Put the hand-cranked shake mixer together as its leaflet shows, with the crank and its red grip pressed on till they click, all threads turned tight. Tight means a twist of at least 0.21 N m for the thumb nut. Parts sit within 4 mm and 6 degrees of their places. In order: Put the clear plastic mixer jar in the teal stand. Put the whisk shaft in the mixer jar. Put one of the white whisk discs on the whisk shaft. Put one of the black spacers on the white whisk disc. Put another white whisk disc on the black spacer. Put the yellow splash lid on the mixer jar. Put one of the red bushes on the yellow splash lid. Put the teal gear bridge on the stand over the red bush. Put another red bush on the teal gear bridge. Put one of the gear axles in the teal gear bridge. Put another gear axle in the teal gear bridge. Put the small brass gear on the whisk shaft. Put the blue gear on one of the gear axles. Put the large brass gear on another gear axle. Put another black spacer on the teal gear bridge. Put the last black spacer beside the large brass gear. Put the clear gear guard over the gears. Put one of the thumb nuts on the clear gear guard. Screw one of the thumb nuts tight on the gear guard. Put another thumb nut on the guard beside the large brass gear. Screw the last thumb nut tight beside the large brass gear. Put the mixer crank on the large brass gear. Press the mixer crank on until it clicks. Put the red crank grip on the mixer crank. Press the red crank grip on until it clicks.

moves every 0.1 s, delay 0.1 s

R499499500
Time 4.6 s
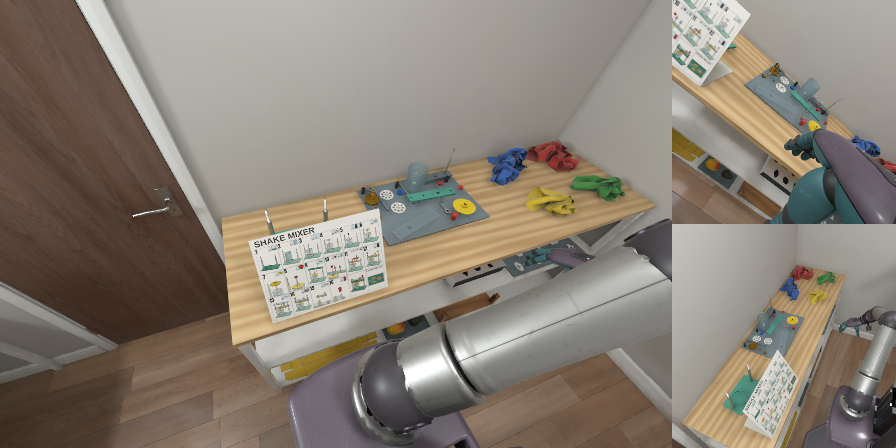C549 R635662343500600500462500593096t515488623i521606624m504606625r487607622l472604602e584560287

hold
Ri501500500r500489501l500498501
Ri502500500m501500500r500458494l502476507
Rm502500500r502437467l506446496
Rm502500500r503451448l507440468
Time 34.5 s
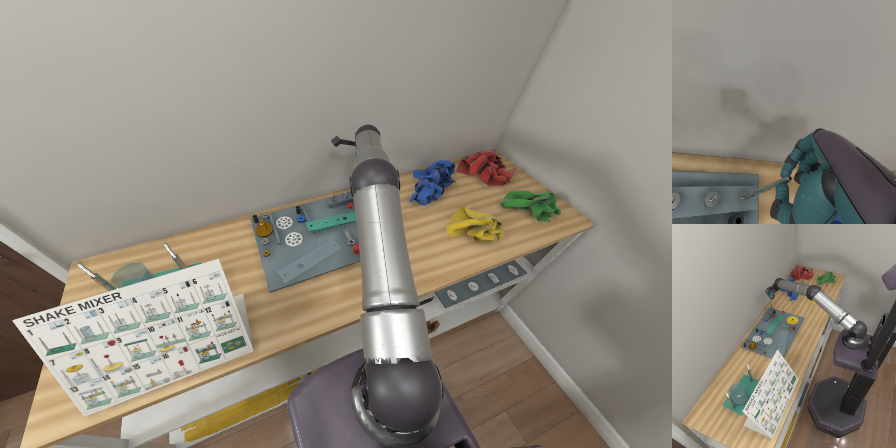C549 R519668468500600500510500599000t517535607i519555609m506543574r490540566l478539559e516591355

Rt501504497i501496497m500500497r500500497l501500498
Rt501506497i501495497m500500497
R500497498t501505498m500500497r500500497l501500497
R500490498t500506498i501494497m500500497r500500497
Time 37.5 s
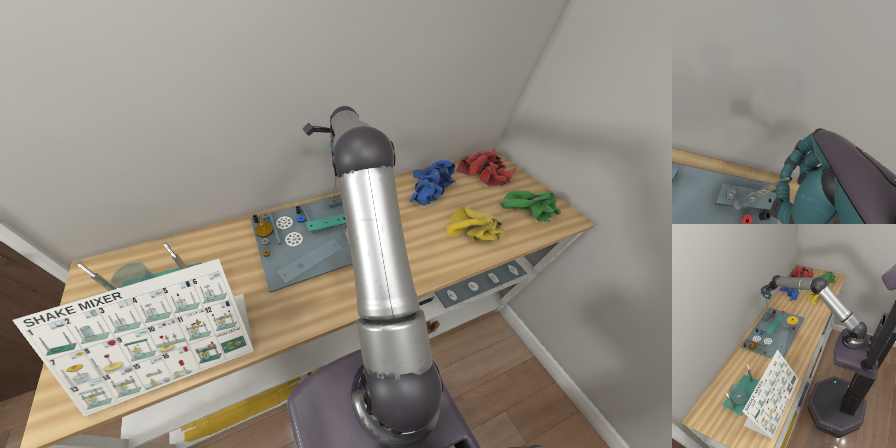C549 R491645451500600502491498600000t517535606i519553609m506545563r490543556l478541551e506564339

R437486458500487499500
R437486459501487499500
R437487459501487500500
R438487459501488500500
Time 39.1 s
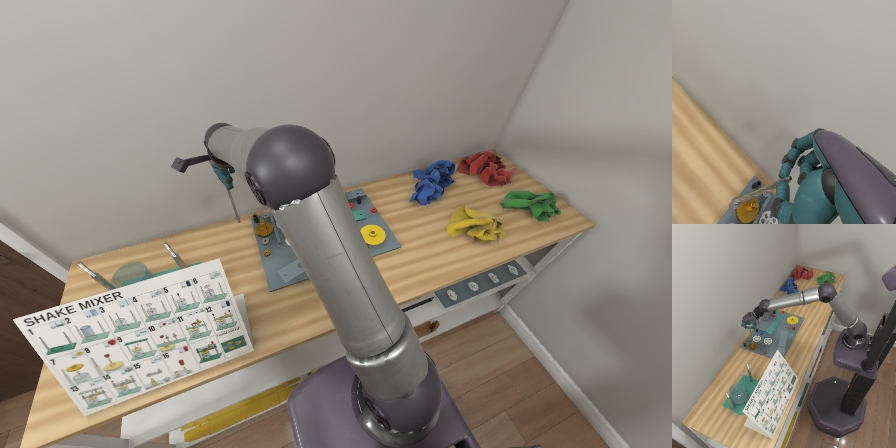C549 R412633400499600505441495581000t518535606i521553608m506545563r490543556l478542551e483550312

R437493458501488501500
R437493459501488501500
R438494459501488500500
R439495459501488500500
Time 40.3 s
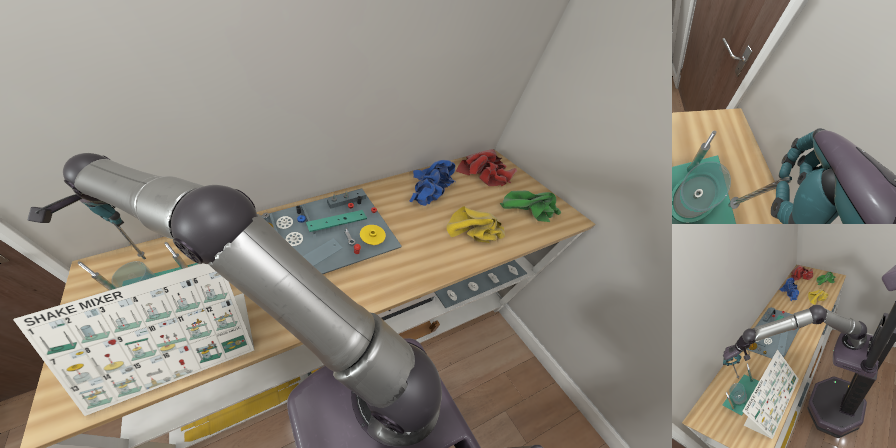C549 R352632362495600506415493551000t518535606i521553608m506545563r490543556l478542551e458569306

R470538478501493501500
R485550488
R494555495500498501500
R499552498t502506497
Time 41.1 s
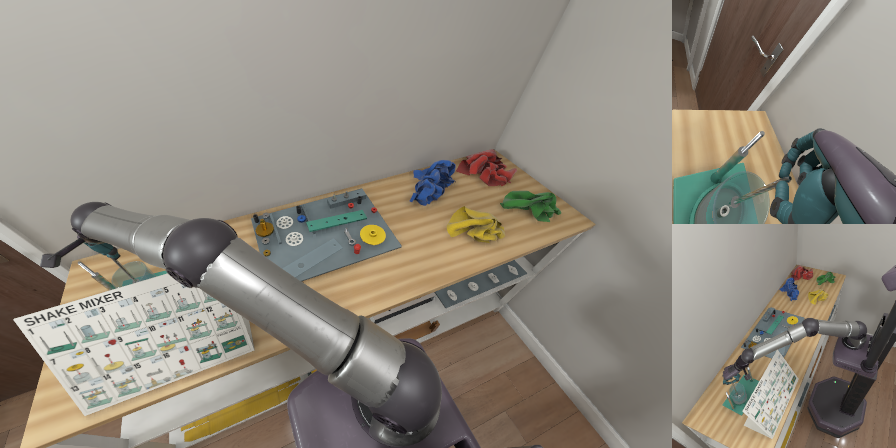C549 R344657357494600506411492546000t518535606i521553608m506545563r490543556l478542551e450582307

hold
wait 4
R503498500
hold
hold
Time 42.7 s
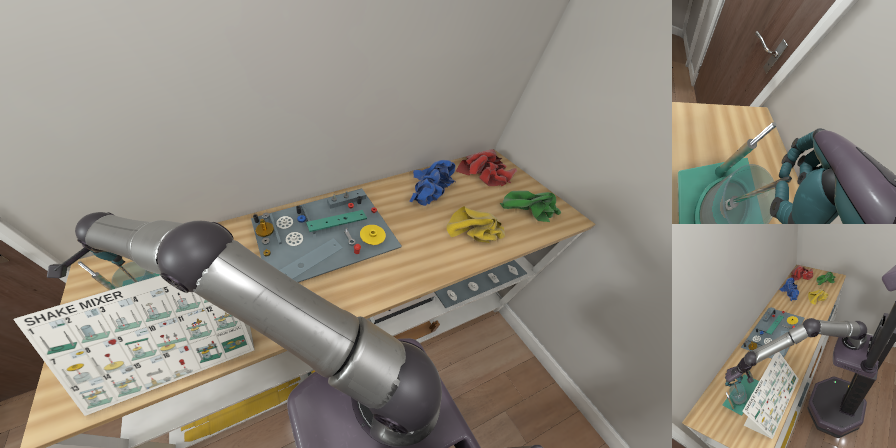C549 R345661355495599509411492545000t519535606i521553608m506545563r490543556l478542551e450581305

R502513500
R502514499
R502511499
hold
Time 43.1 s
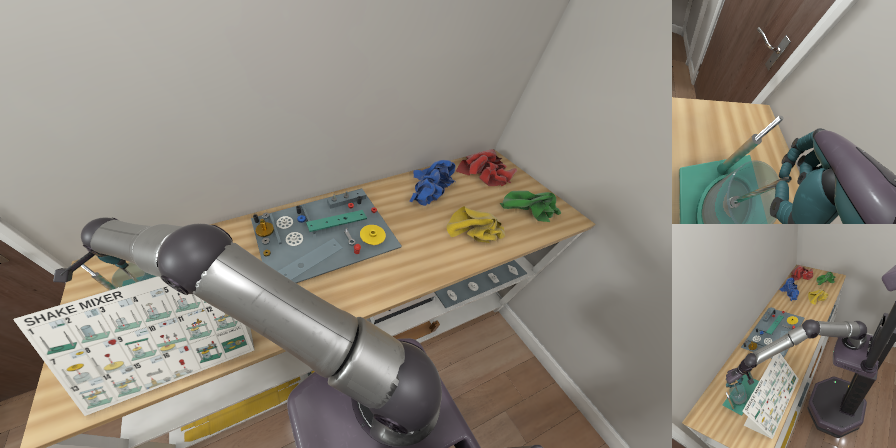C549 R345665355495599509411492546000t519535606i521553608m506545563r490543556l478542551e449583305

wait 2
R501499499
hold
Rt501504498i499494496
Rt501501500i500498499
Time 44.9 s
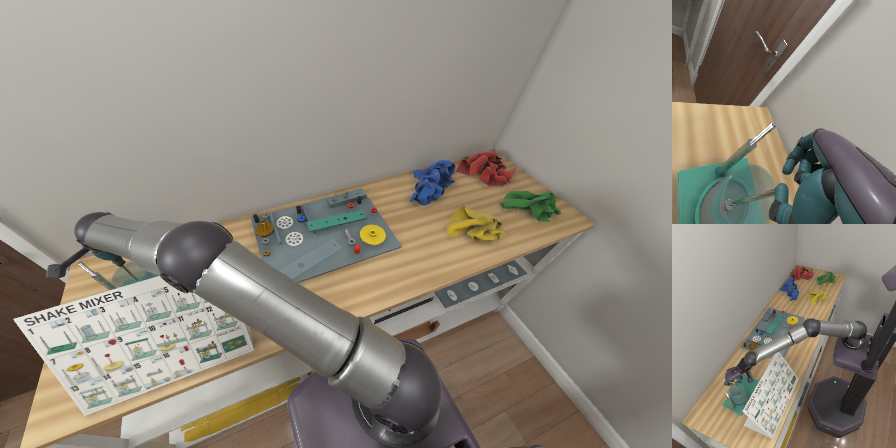C549 R345660355495599509411492546004t518533606i518561608m506543574r490539564l478539559e450581305

Rt500497505i499505506m500500505
Rt500485514i499517514m499504521
Rt501468517i500532516m498525542r500501501
Rt498464511i506534509m498552544
Rt498472502i505525500m501555526
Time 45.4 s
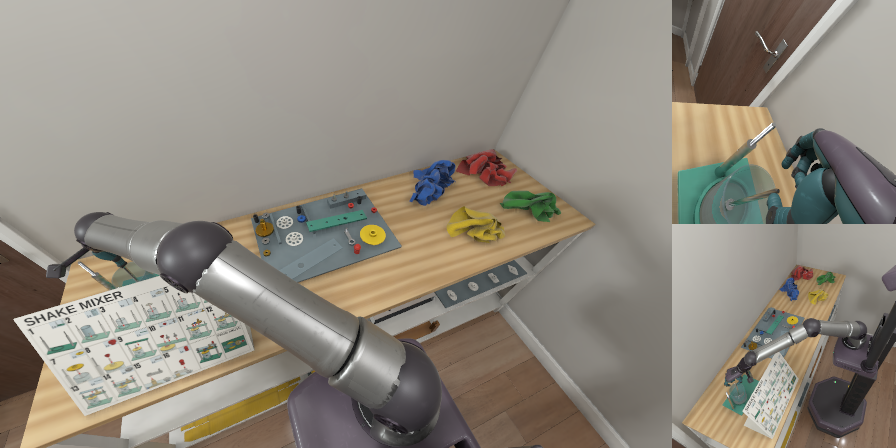C549 R345660355495599509411492546048t519509624i517588626m504557609r490540565l478539559e450581305

Rt497486498i505512498m502534506
Rm502516500
Ri502503499
Rt500499500
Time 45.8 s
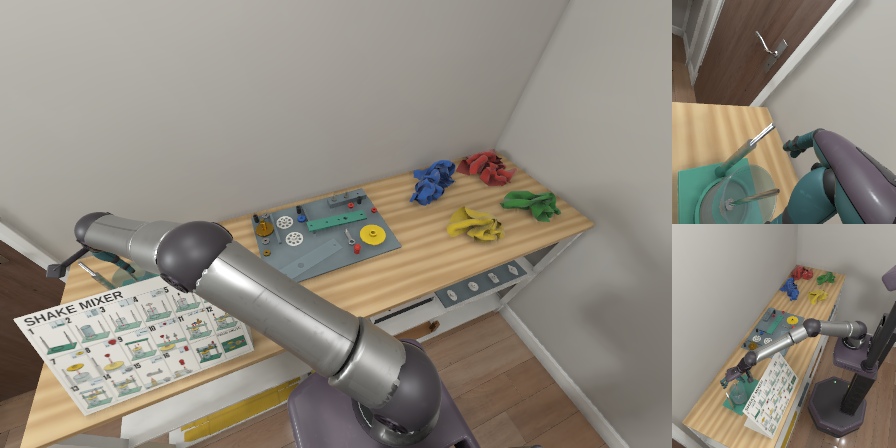C549 R345660355495599509411492546096t515489623i523604625m506604625r490540566l478539559e450581305

Rm500501500
hold
R502498500t500506502i500497501m500497500
R503487501500502500500t500512502i500489501m500488500
R505474502500503500500t500511501i500489500
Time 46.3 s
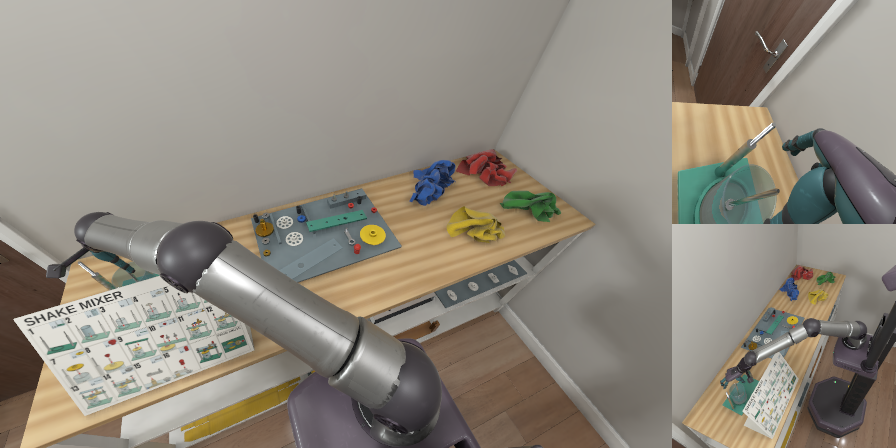C549 R345659355496599509412492546091t515494625i523599626m506601626r490540566l478539559e450581305

R513460508500505500500t500511500i500492499m500489500
R524453515499507500500t500508499i500492499m500488500
R537457526499508500500t500510500i500489500m500488500
R548468534499509499500t500511500i500488500m500488500
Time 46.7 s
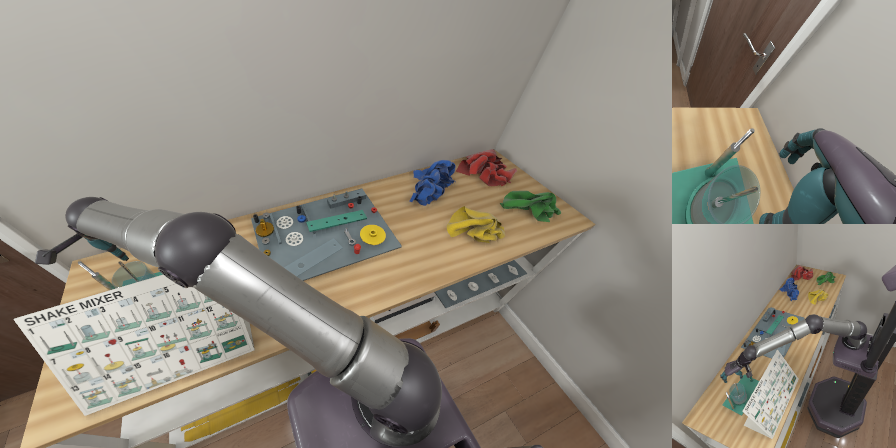C549 R351647359496600509415492552063t515507624i523585625m506585626r490540566l478539559e454572304

R555483540499509499500t500511500i500488500m500488500
R557495542499509499500t500510500i500488500m500488500
R558505542498509499500t500509500i500495500m500494500
R558512542498509499500t500509500i500495500m500494500
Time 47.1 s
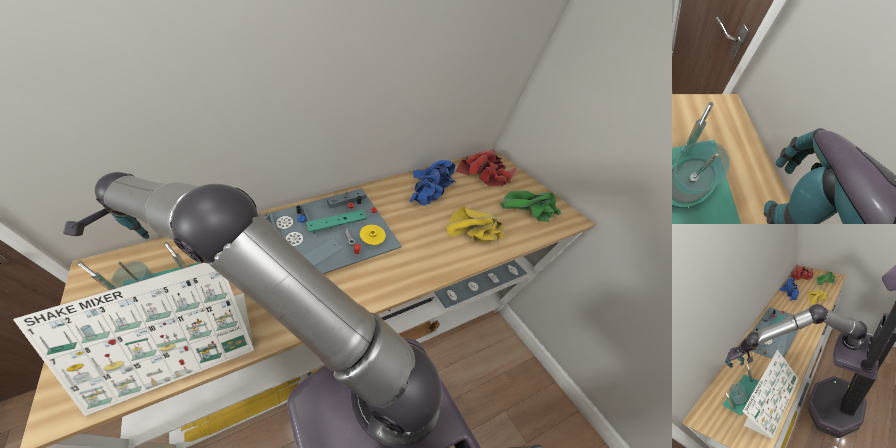C549 R367643372498600508420493560036t515520625i523571626m506571626r490540566l478539559e463564307

R558517542499509500500t500502499m500497499
R558521541499510500500t500502500m500498500
R557524541499510500500t500503499m500498499
R557526540499509499500t500501500i500499500m500499500
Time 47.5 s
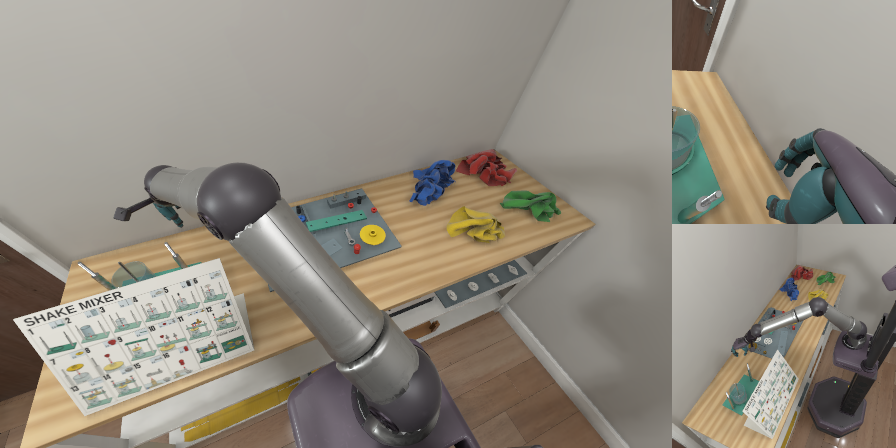C549 R385650385498600506427494568029t515525624i523568626m506568625r490540566l478539559e469561313

R556528540499509499500t500502500i500498500m500498500
R555530539498509500500t499500501i500499500m500501501
R554531539498509500500m500501500
R554532539499509500500i500501500
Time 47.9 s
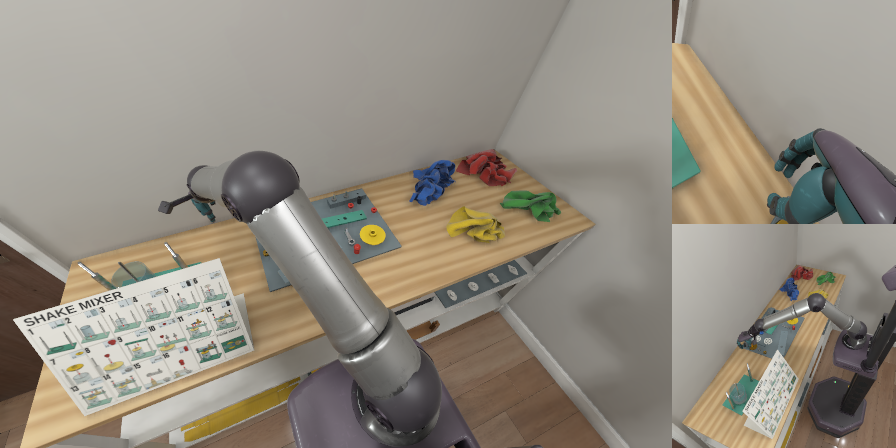C549 R402659398500600505434496575027t515525625i523567626m506568625r490540566l478539559e474563321

R553533538499509500500
R553535538499509500500
R553535538499509500500t500500499
R552537538499509500500
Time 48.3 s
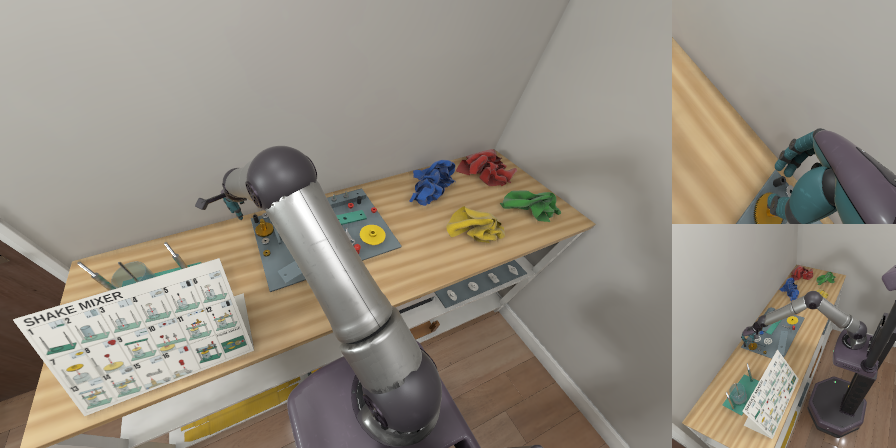C549 R418670410500600503441497581027t515526625i523568626m506568625r490540566l478539559e479567330

R551538537499509500500
R550539536499509500500
R550540535499510500500
R548540534499509501500
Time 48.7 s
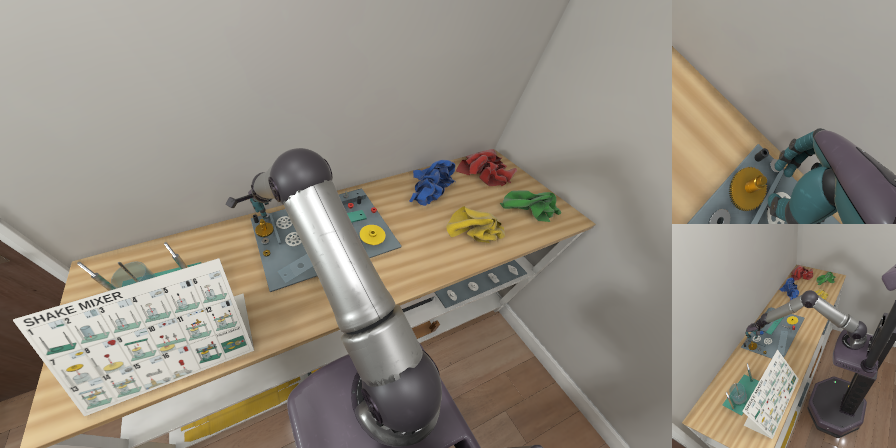C549 R433682422501600502450499586027t515526624i523568626m506568625r490540566l478539559e484575339

R541538528499508501500
R532533522499506500500
R520523513500504500500
hold
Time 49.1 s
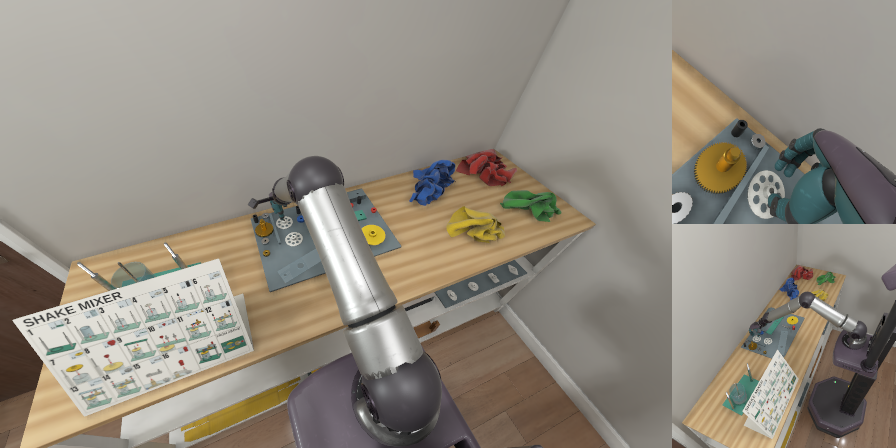C549 R444694430500600500456500590027t515525624i523568626m506568625r490540566l478539559e488584345

R505504502
R503501500500501500500
hold
hold
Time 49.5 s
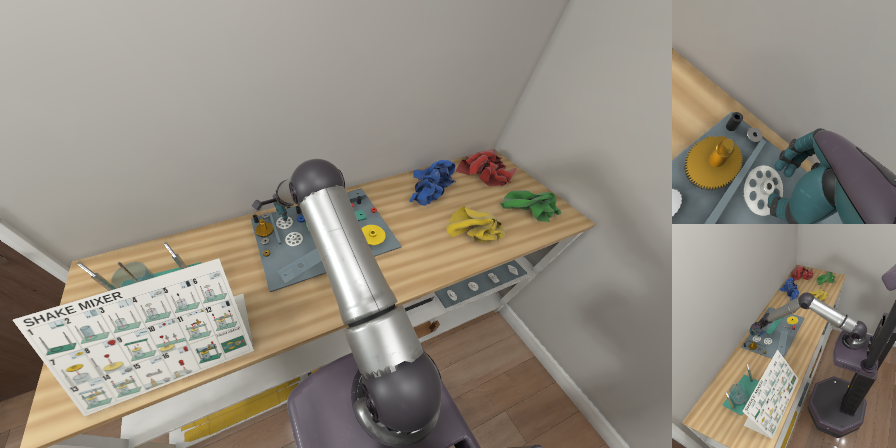C549 R445695431500600501457500590027t515525624i523568626m506568625r490540566l478539559e488585346

R500505500
R500511500
R500517499
R501517499
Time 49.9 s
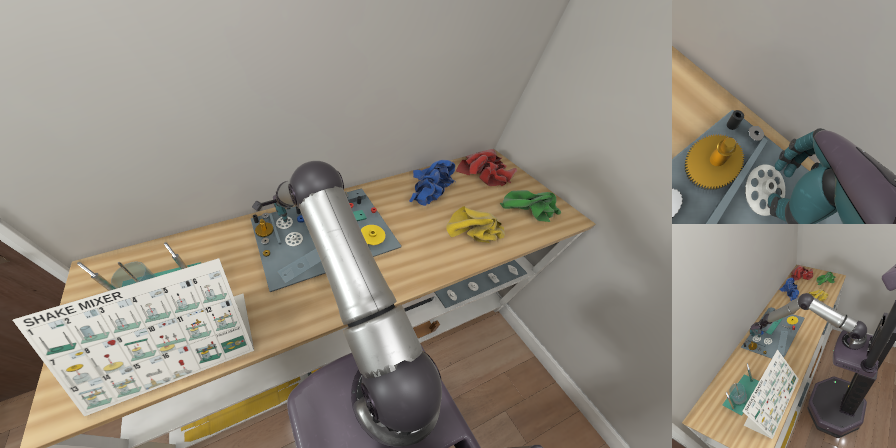C549 R445698431500600500457500591027t515525624i523568626m506568625r490540566l478539559e488587347

R501514499
R501509499t500504500i500495500m500495500
R501505500
Rt500504500i500494500m500495500
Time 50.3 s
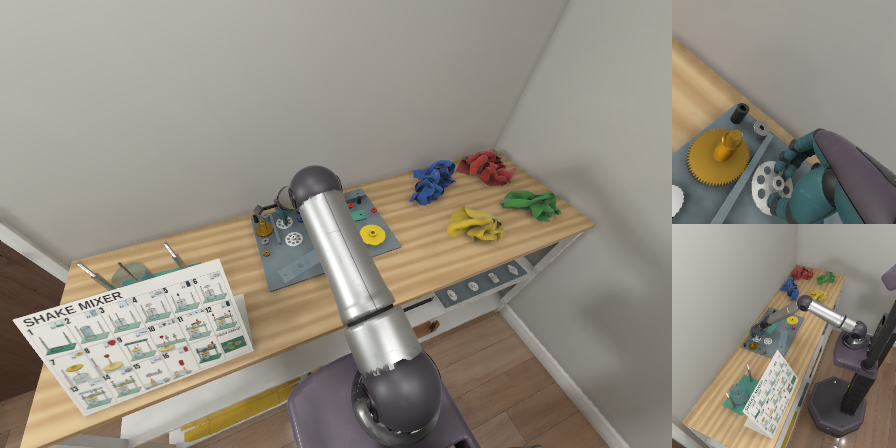C549 R445702431500600500457500591021t515528624i523564626m506564625r490540566l478539559e487590348

Rt500503500i500494500m500495500
R501500499t500503500i500494500m500495500
Rt500503500i500494500m500495500
R501500499499500500500t500501500i500494499m500495500
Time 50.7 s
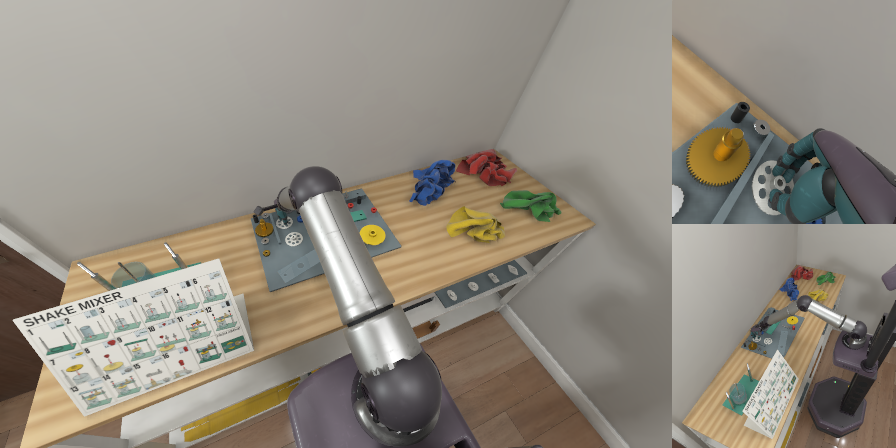C549 R445702431500600500458500591012t515531624i524558626m506559625r490540566l478539559e487590348

Ri500498499m500499500
Rt501507498i499497498m500498498r500500499l501500499
Rt501512497i499496499m500497498r500500497l501500497
R501499499t501512497i499495499m500496498
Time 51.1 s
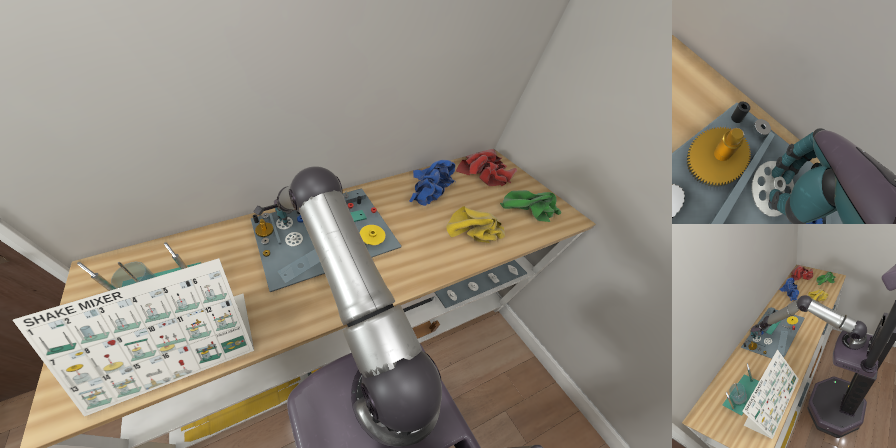C549 R445702431500600500457501591010t515532624i524557625m506558625r490540564l479539558e487591348

Ri499494498r500500497l501500497
R501497499t501511497m499495498r500500497l501501497
R501491499r500500497
R501484499t502511497r500500497l500500498
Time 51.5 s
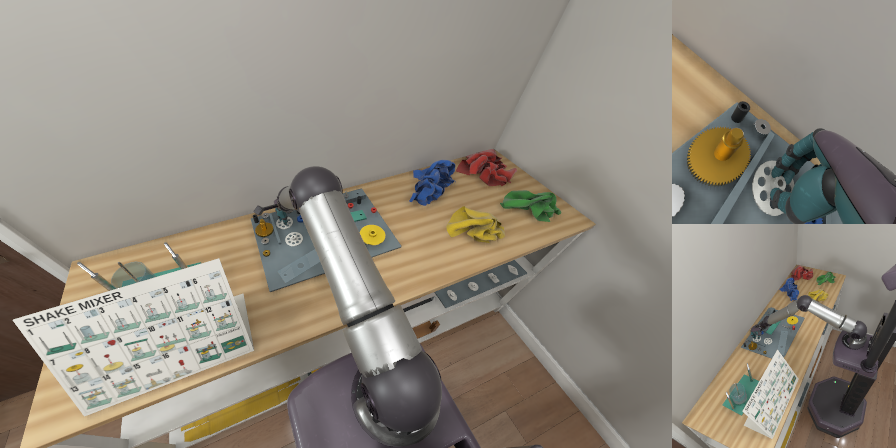C549 R445702431500600499458501591009t514533624i524556625m506557625r491540560l480540554e487590348

R501477499r500500497l500500498
R501474499
R501478500
Ri498493498r499501499l500501499
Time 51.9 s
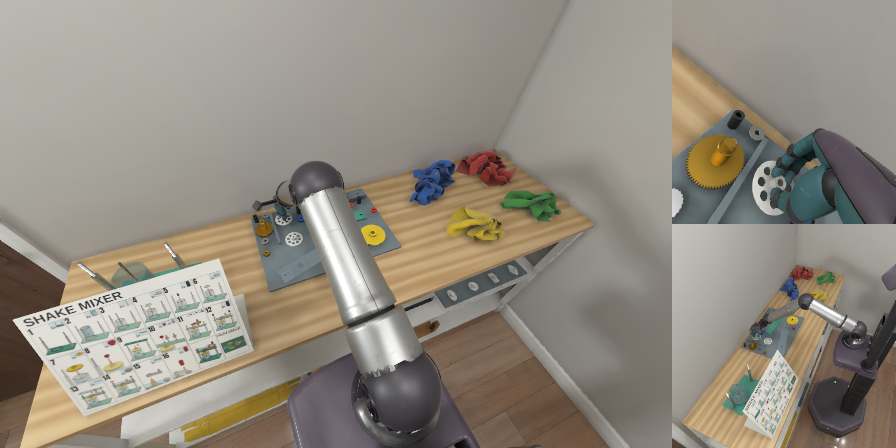C549 R445695431500600500458500591009t515533624i524556626m506557625r491540558l479540552e488585346

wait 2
Rr500501499l500501499
hold
R500497499
R496486496500498501500r500502499
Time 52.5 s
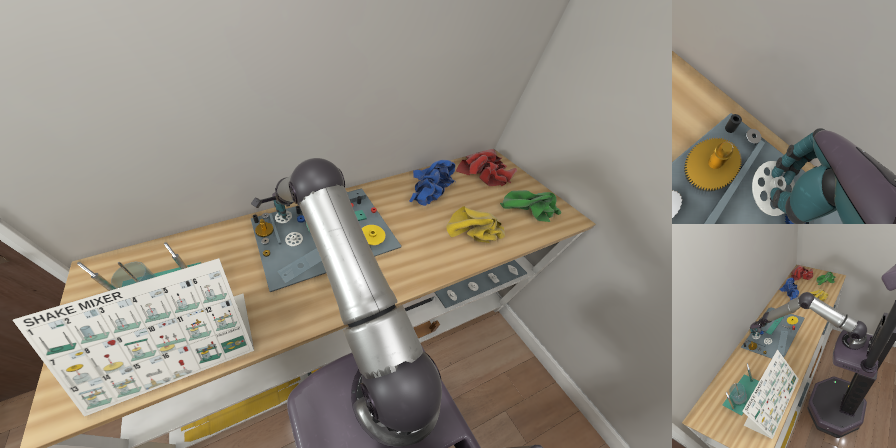C549 R445693431500600499457501591009t515533624i524557626m506557625r490541556l478541551e488584346

R490473492500497501500
R479461484501496501500
R466456476501495500500
R455458469500494500500
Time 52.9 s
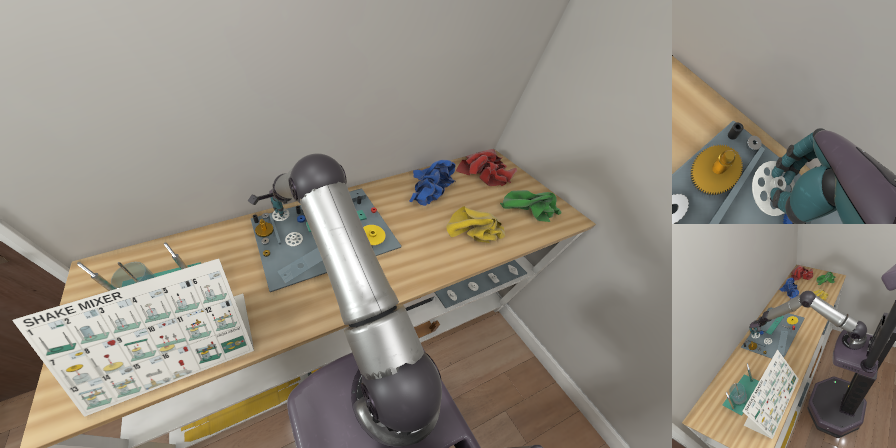C549 R441685428500600500455500589009t515533624i524557626m506557625r490543556l478542551e487577342

R448463464500494500500
R445468462500494500500
R444471460500494501500
R442474459500494501500
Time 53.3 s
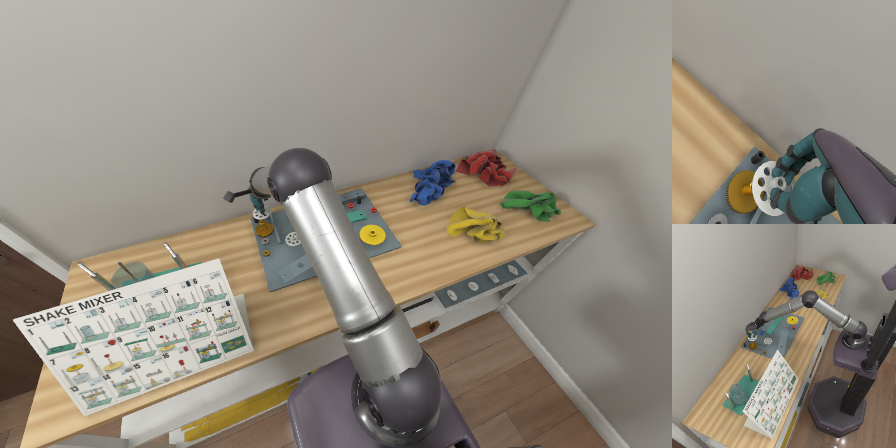C549 R425674417500600500449500586009t515533624i524556626m506557625r490543556l478542551e479571332

R442476459500494501500
R441479458499494500500
R440479459500494500500
R440481458500494501500
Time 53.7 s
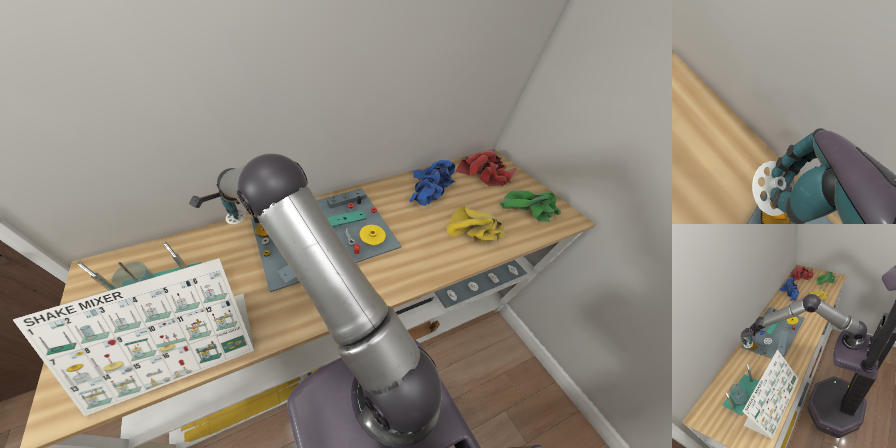C549 R406667405499600500444500583009t515533624i524556626m506557625r490543556l478542551e471569323

R440482458500494501500
R440483458500493501500
R440483458500493501500
R440484458500494501500
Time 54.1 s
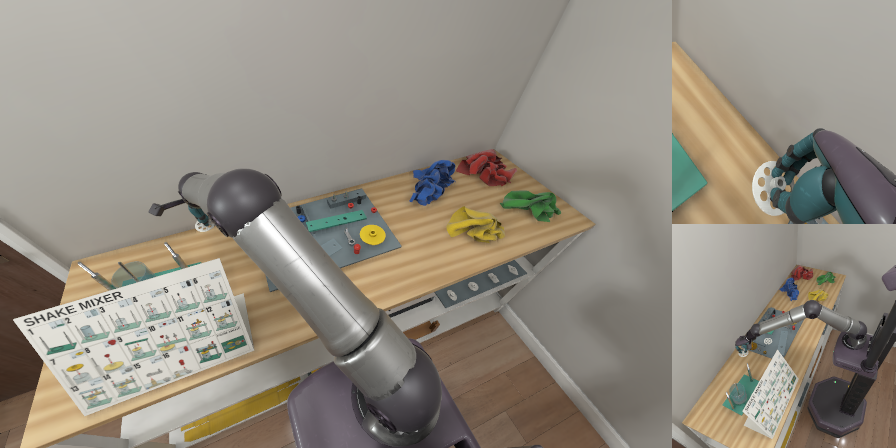C549 R387662392498600500438499578009t515533624i524556626m506557625r490543556l478542551e463570316

R440485457500494501500
R440485457500494501500
R440484457500494501500
R441484458500494501500
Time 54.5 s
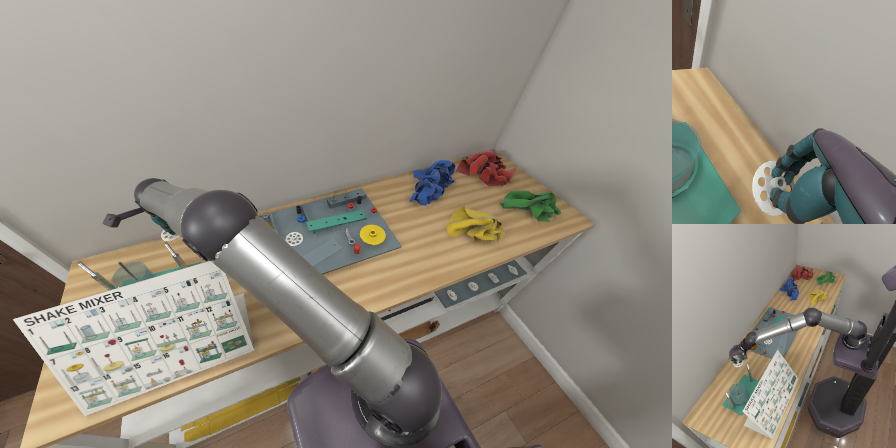C549 R367657379498600500433499574009t515533624i524556626m506557625r490543556l478542551e455575310

R443484460500494501500i498492497m501497499
R451485465500495501500
R462487471500496501500
R477491481
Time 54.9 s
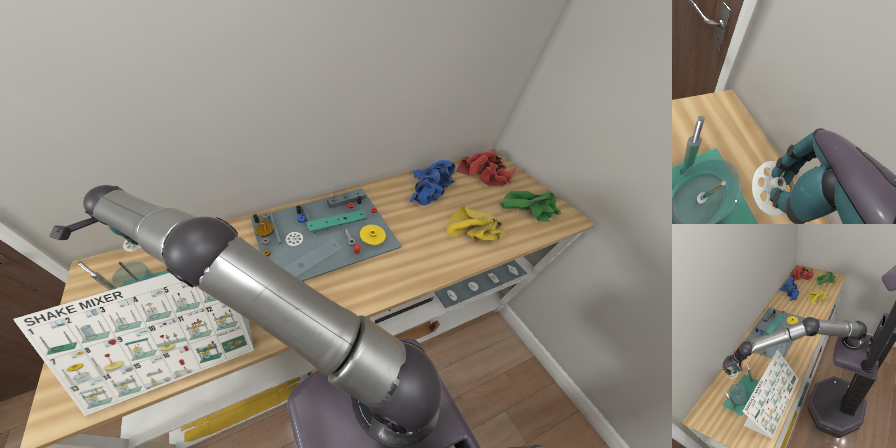C549 R350653367497600499429499570009t514533624i523556626m507557625r490543556l478542551e449585306

hold
R497497496500499500500
hold
hold
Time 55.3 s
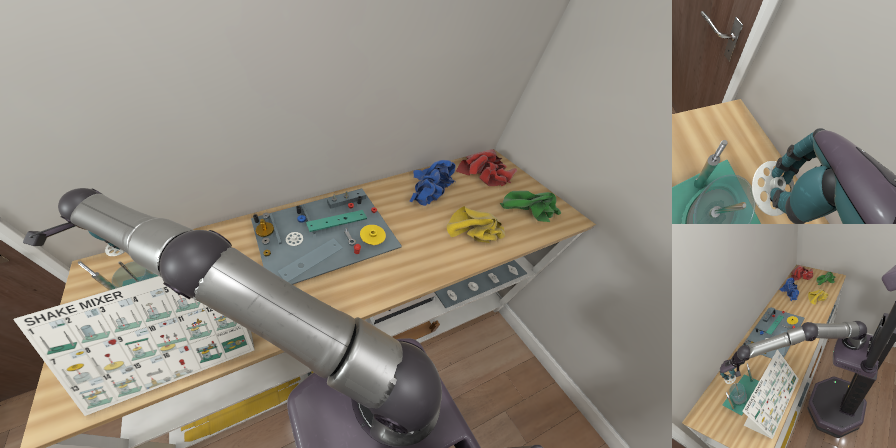C549 R345651363497600499427498569009t514533624i523556626m507557625r490543556l478542551e447588306

hold
R504501489
R506503479
R508507473
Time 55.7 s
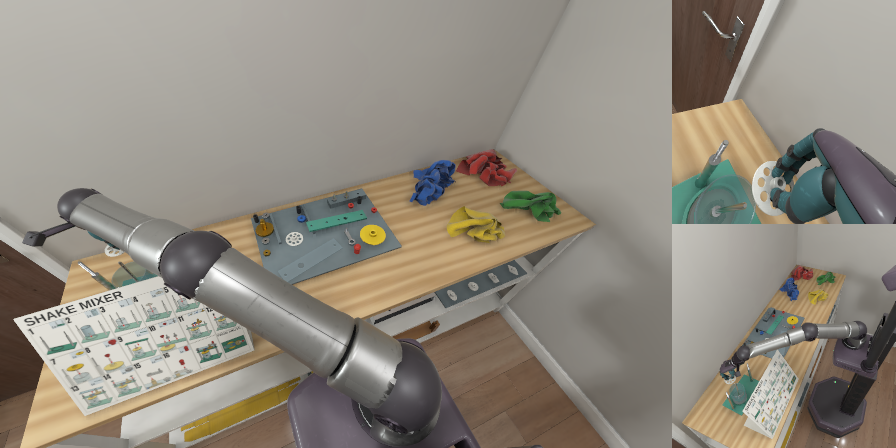C549 R345651362497600499427499568009t514533624i523556626m507557625r490543556l478542551e447585304

R508510474
R507511482
R504509489
R503509496t503511497
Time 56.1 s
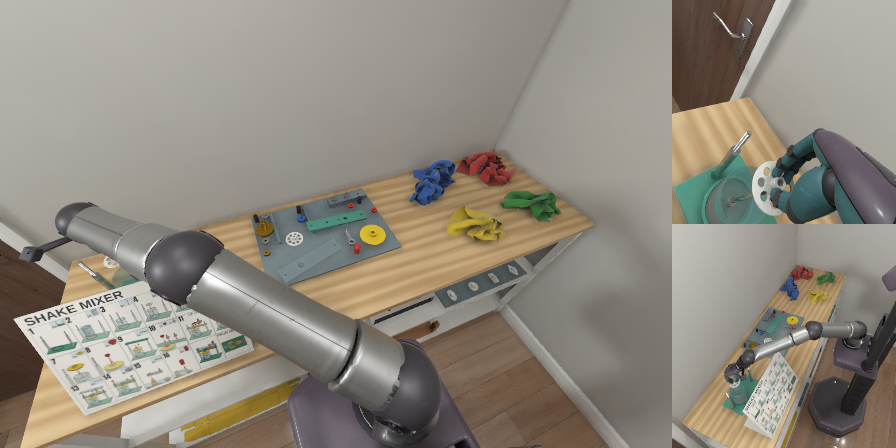C549 R347655355497600499427499568009t514533624i523556626m507557625r490543556l478542551e448581300

R501511498
R500520498
R498529498
R496539498
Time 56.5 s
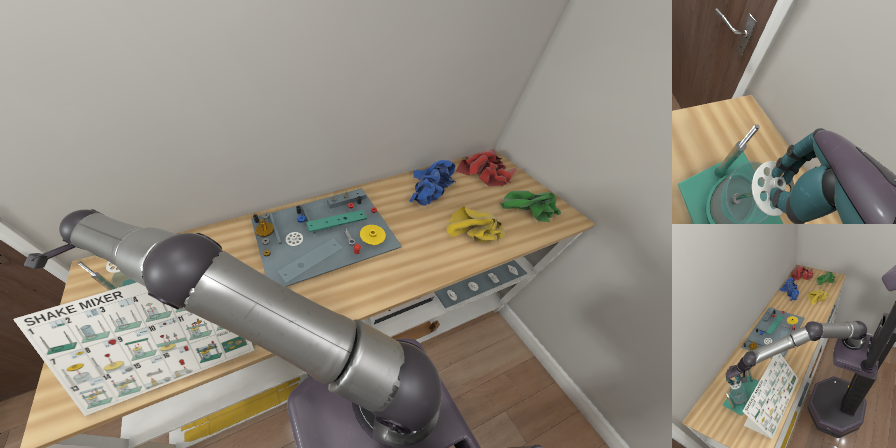C549 R347659354497600499427499568009t515533624i523556626m507557625r490543556l478542551e447583299

R496545499
R497544499
R499538499
R501525499
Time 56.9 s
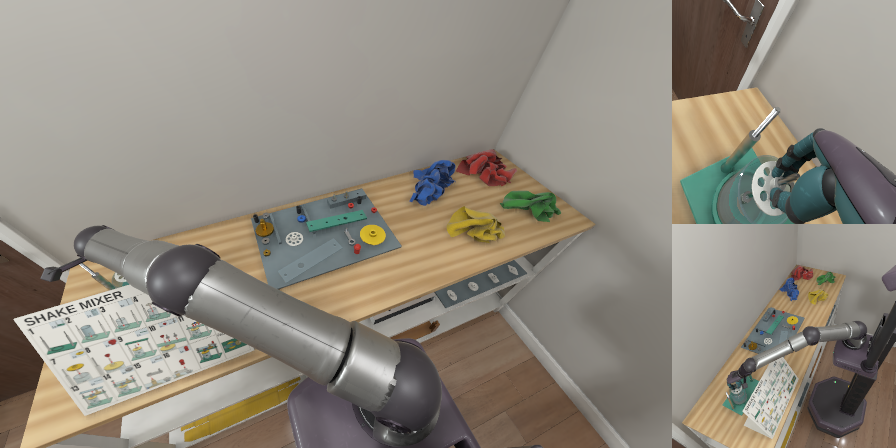C549 R345673354498600499427499568009t515533624i523556626m507557625r490543556l478542551e444592300

R502513499501500501500
hold
R502501499
hold
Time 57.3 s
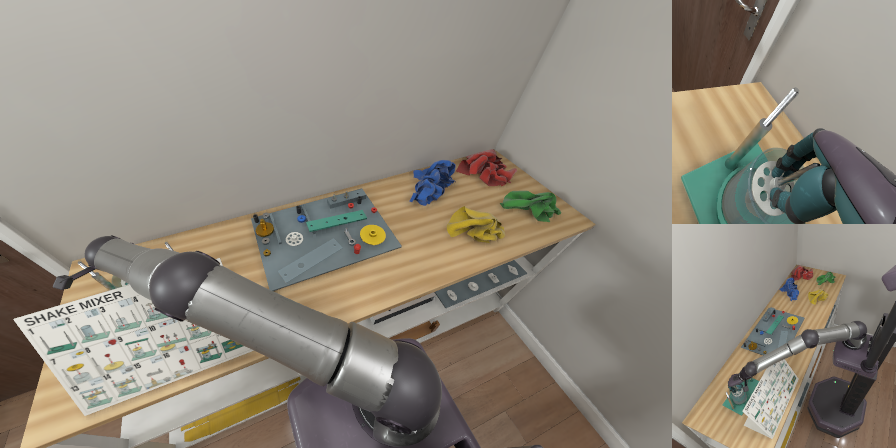C549 R345678354497600500427498568009t515533624i523556626m507557625r490543556l478542551e443593300

hold
R501498499t502506499i499496499m500498500
R501497499t500499500i500499500m500499500
R502496499t500498500i500502500m500502500
R502493500t500496500i500504500m500504500
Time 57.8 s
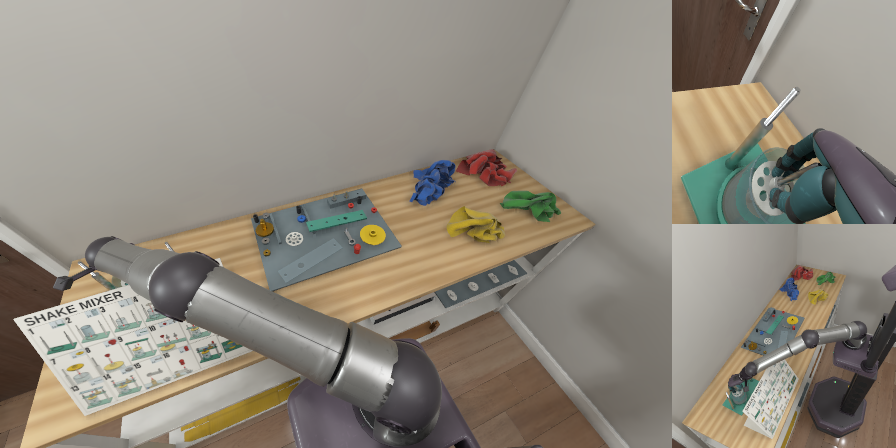C549 R345678354497600500427498568011t515531624i524557626m507557626r490543556l478542551e443593300

R502482500t500497500i500504500m500505500
R502468500i500504500m500505500
R502450499t500501500i500504500r500499502l501498503
R503436500t500498500i500506499m500505500r500498506l500498505
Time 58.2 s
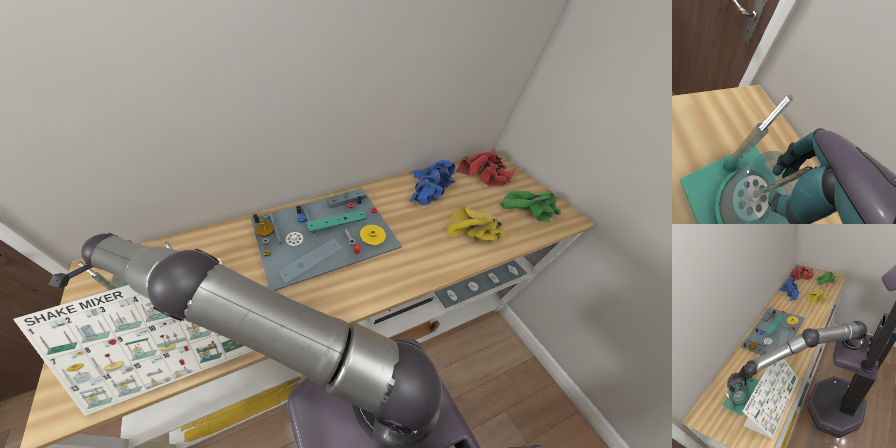C549 R345672354497600500427498568020t515528624i524562626m507563625r490543556l478541551e444589300

R507429504500502500500r500499504l500499504
R515431510500503500500t500498500r500497504l500500502
R529445521500505500500r500498504l500500502
R543462532500506499500
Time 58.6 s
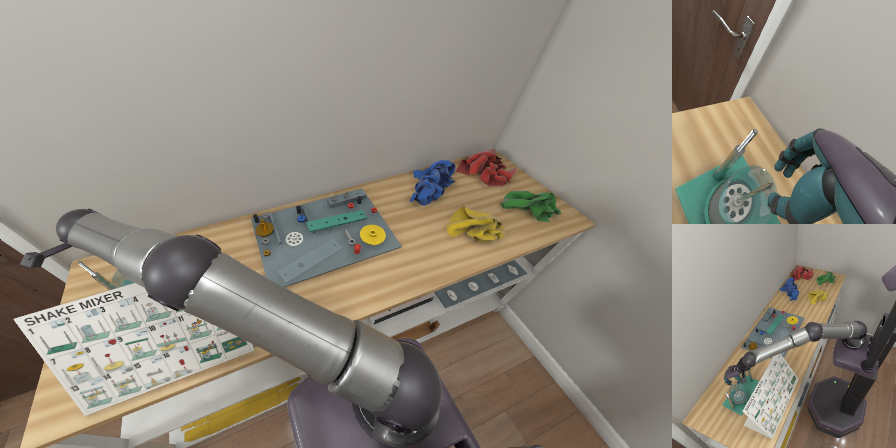C549 R348651356497600500429497570026t515526624i524567625m507567626r490540562l478540556e449578299

R554481541499506499500
R559495545499506499500r500501501l501500502
R560506545500506500500r500501501
R560512545500506500500r500501501
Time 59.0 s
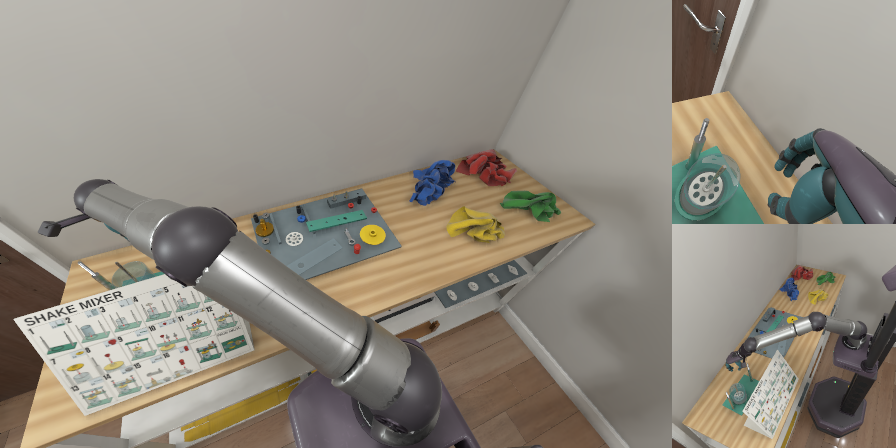C549 R363645369497600500433499574026t515526624i524567625m507568626r490540565l479539558e458568304

R559516545500506499500r500500501l500500501
R559519545500507499500
R559522545500507499500
R558524544500507500500
